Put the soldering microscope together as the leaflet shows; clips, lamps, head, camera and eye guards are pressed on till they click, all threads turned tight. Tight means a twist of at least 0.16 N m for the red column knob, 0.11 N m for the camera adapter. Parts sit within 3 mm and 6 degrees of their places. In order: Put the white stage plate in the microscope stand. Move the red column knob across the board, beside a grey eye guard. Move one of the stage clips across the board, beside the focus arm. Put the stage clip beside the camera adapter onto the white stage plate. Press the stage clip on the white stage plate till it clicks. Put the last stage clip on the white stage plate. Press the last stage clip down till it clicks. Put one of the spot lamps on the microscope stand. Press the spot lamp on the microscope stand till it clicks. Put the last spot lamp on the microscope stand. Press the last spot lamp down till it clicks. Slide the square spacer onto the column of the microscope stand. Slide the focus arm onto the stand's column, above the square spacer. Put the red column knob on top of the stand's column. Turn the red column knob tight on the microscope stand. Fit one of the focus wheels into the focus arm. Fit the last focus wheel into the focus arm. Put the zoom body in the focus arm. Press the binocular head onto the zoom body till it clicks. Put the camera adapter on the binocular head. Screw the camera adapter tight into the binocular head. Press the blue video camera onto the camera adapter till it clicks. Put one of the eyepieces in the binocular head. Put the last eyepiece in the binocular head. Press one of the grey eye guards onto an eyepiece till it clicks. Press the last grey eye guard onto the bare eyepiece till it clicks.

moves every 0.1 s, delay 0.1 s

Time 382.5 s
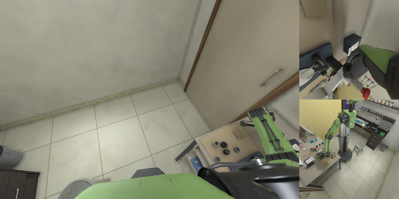C555 R662665285517539409586538533029t516524624i524567625m506568625r490543555e605607260

R499500499498500502500
R499500500498500502500
R500500500
R500500498500500499500
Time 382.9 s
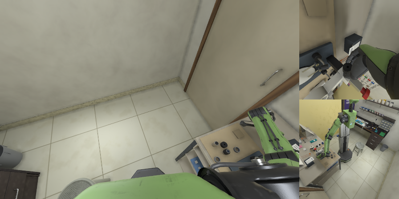C555 R662665285516537409585541532029t516524624i524567625m506568625r490543555e604607261

R501500497501500497500
R501499495502500496500
R502499494501500496500
R502500493501500497500
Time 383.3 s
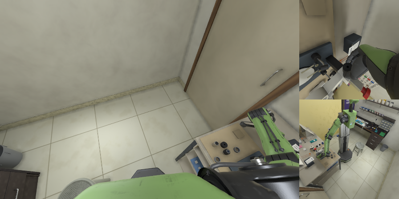C555 R662665284518538409587537533028t516524624i524567626m506567625r490543555e605607258

R502500493501500497500
R502501493501500497500
R502501493501500497500
R502501493501500497500
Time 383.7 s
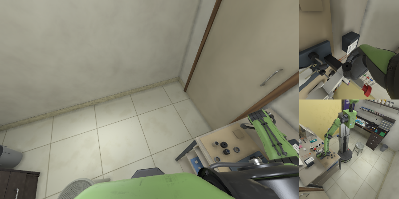C555 R663664282520539410588533533028t516524624i524567625m506566625r490543555e606606256

R502502493501500497500
R502502495
R501502497
hold
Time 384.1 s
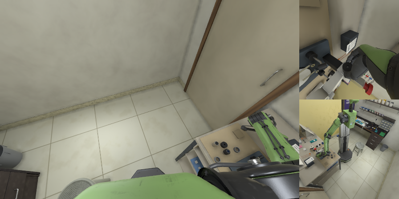C555 R664664281521539411590529534028t514524624i524567625m506566625r490543555e607606254

hold
R500501499
R500501498
R501501498500500499500
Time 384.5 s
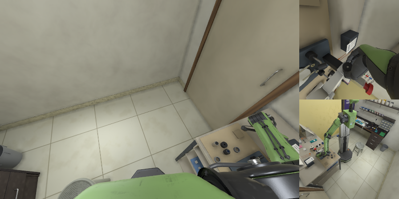C555 R664664280521539410590529534028t514524624i524567625m506566625r490543555e607606253

R501501498
Rt503510498i498494499
hold
R501502497
